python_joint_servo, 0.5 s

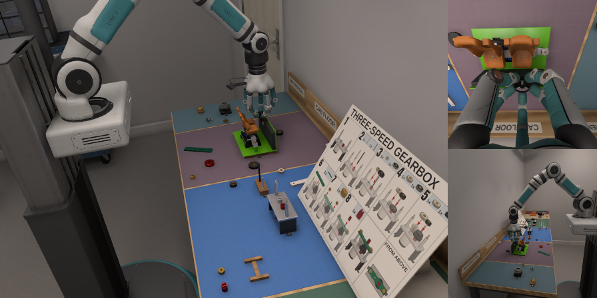R joints -15 40 98 -1 42 -20, 599 144 109, 1 -1 -100, 82 58 0, 27, tips 0 -21 146, 20 -7 146, 13 17 146, -13 18 146, -20 -7 146. Torso joints 771. Base. Camera 313 -1048 709, 10 85 -52, 98 -18 -11
arm.servo_j([-0.262, 0.689, 1.719, -0.009, 0.727, -0.346])
arm.gripper.move(0.027)
arm.move_thumb(0.000, -0.021, 0.146)
arm.move_index(0.020, -0.007, 0.146)
arm.move_middle(0.013, 0.017, 0.146)
arm.move_ring(-0.013, 0.018, 0.146)
arm.move_little(-0.020, -0.007, 0.146)
torso.move(0.771)
base.move(0.000, 0.000, 0.000)

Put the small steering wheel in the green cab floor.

arm.servo_j([-0.262, 0.700, 1.719, -0.009, 0.715, -0.345])
arm.gripper.move(0.012)
arm.move_thumb(0.000, -0.015, 0.143)
arm.move_index(0.011, -0.005, 0.142)
arm.move_middle(0.008, 0.010, 0.142)
arm.move_ring(-0.008, 0.010, 0.142)
arm.move_little(-0.011, -0.004, 0.142)
